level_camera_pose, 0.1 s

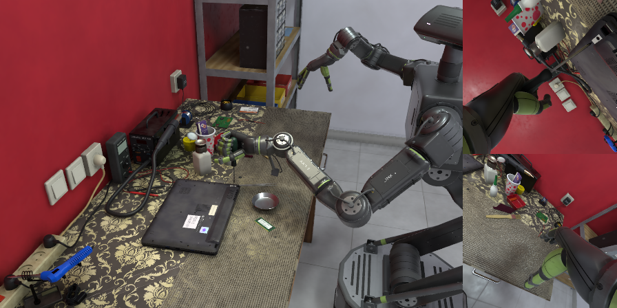R 312 661 1585, 0 100 0, -96 0 29, 96, tips 15 -12 123, 21 106 124, 4 106 125, -13 107 122, -28 104 102. L -73 716 1178, -89 7 -45, 44 -7 -89, 0, tips 34 -47 117, 21 -41 65, 5 -40 65, -10 -37 61, -22 -37 56. Camera 880, -1 52 86, 100 2 0
R578665646500600500404500529096t500500500i500500500m500500500r500500500l500500500 L482679545411507455544493411000t500500500i500500500m500500500r500500500l500500500

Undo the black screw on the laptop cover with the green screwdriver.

L480679550401509489511494401000t500503500i501498497m500499499r499497496l502498496
